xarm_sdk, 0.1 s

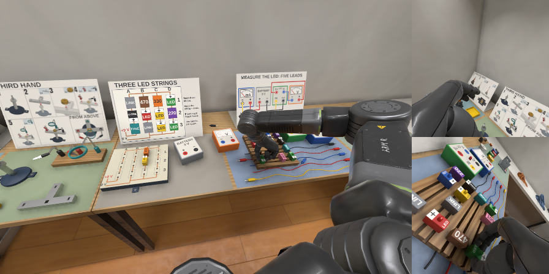R 365 -458 44, -15 5 -99, -29 -96 0, 16, tips 15 31 125, 24 63 125, 7 61 126, -10 40 66, -21 39 59. L 434 368 441, 77 -22 -60, -50 -79 -35, 96, tips 15 12 123, 21 -106 124, 4 -106 125, -13 -107 122, -28 -104 102. Base. Head -25 40. Camera 99 -36 561, 65 -33 -69, -43 -90 3
right.set_servo_cartesian([365.1, -457.7, 44.0, -179.8, 9.1, -17.0])
right.set_gripper_position(142)
right.move_thumb(14.8, 30.9, 124.6)
right.move_index(23.7, 62.7, 125.2)
right.move_middle(6.7, 61.3, 125.9)
right.move_ring(-9.9, 40.2, 66.1)
right.move_little(-21.2, 39.5, 59.2)
left.set_servo_cartesian([434.3, 368.3, 440.9, -149.9, -46.2, -55.0])
left.set_gripper_position(850)
left.move_thumb(15.0, 12.0, 123.1)
left.move_index(21.1, -105.6, 124.2)
left.move_middle(4.0, -106.2, 125.3)
left.move_ring(-12.6, -106.9, 121.5)
left.move_little(-28.2, -104.4, 102.2)
base.move(0.0, 0.0, 0.0)
head.move(-25.5, 40.0)

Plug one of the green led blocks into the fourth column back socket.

right.set_servo_cartesian([365.0, -457.8, 43.7, -179.7, 9.1, -17.0])
right.set_gripper_position(7)
right.move_thumb(14.8, 32.0, 124.6)
right.move_index(23.7, 62.7, 126.2)
right.move_middle(6.7, 59.1, 125.7)
right.move_ring(-9.9, 40.3, 66.2)
right.move_little(-21.6, 39.7, 59.4)
left.set_servo_cartesian([434.3, 368.1, 440.9, -150.0, -46.2, -55.0])
head.move(-25.3, 40.0)
